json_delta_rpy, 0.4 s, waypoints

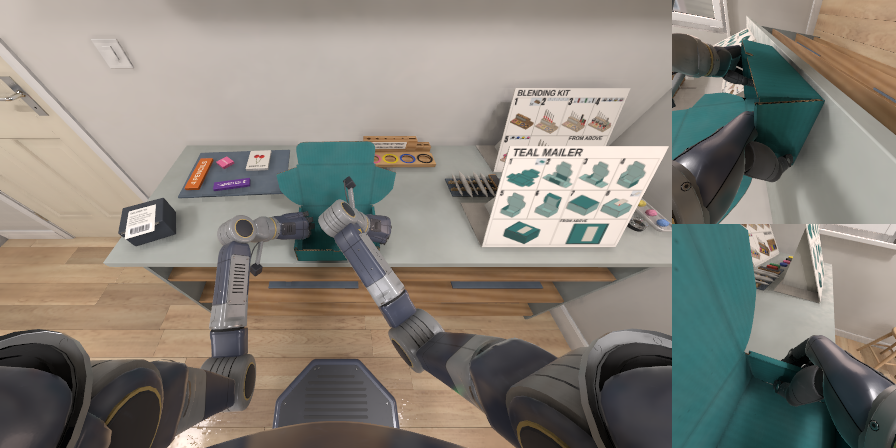R 536 -119 34, 46 0 -89, -2 -100 -1, 5, tips 16 37 124, 21 57 125, 3 57 126, -13 58 122, -28 58 109. L 541 114 25, 69 -1 -72, 1 100 0, 3, tips 15 -40 123, 19 -58 124, 4 -59 124, -13 -59 121, -28 -59 109. Base. Head 0 52. Camera 107 0 606, 61 0 -79, 0 -100 0

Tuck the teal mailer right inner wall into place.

{"right": {"position": {"x": 15.9, "y": 0.9, "z": -0.8}, "rotation": {"roll": -0.7, "pitch": -1.9, "yaw": -0.2}, "grip": 0.00, "thumb": {"thumb_x": 0.1, "thumb_y": 9.2, "thumb_z": -3.0}, "index": {"index_x": -0.4, "index_y": -5.5, "index_z": -1.9}, "middle": {"middle_x": 0.4, "middle_y": -4.5, "middle_z": -1.9}, "ring": {"ring_x": 0.4, "ring_y": -1.5, "ring_z": -1.1}, "little": {"little_x": 0.2, "little_y": -0.2, "little_z": -0.1}}, "left": {"position": {"x": -1.1, "y": -1.9, "z": -3.9}, "rotation": {"roll": -0.2, "pitch": -0.1, "yaw": -0.4}, "grip": 0.01, "thumb": {"thumb_x": 6.0, "thumb_y": -31.5, "thumb_z": -17.3}, "index": {"index_x": 0.4, "index_y": 18.0, "index_z": -7.9}, "middle": {"middle_x": 0.3, "middle_y": 7.4, "middle_z": -3.7}, "ring": {"ring_x": 1.2, "ring_y": 3.6, "ring_z": -1.9}, "little": {"little_x": 0.4, "little_y": 0.8, "little_z": -0.2}}, "base": {"forward": 0.2, "left": -0.1, "turn_left": 0.0}, "head": {"pan": -0.1, "tilt": -0.1}}
